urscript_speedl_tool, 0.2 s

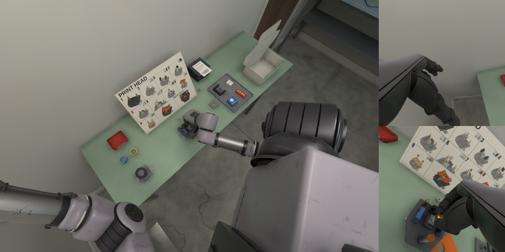R 2 817 339, 0 100 -1, -66 1 75, 10, tips 14 32 124, 21 57 126, 5 58 125, -12 42 56, -28 40 51. L -465 415 -7, 0 100 0, 92 0 -40, 96, tips 15 12 123, 26 -105 124, 5 -106 125, -16 -106 122, -40 -102 103. Base. Head -66 68. Camera 1764, 0 93 38, 100 0 0

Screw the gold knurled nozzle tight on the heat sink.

speedl(in_tool([-0.002, 0.001, 0.000, 0.01, 0.00, 2.03]), a=5) # right
rq_move(255) # right
set_thumb([0.000, 0.000, 0.000]) # right
set_index([0.000, 0.000, 0.000]) # right
set_middle([0.000, 0.000, 0.000]) # right
set_ring([0.000, 0.000, 0.000]) # right
set_little([0.000, 0.000, 0.000]) # right
speedl(in_tool([0.000, 0.000, 0.000, 0.00, 0.00, 0.00]), a=5) # left
rq_move(0) # left
set_thumb([0.000, 0.000, 0.000]) # left
set_index([0.000, 0.000, 0.000]) # left
set_middle([0.000, 0.000, 0.000]) # left
set_ring([0.000, 0.000, 0.000]) # left
set_little([0.000, 0.000, 0.000]) # left
set_base([0.000, 0.000, 0.00])
set_head([0.00, 0.00])
